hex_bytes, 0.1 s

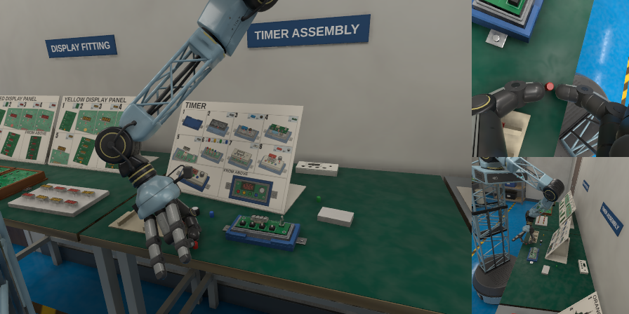R -119 422 615, 55 80 -22, -12 -19 -97, 13, tips 0 -19 158, 30 125 157, 0 17 160, -30 124 157. Base. Camera 1216, -2 34 94, 100 5 0

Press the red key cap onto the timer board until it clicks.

7FE7F97FE800800800E95800800800800800800800800800800800800800800800
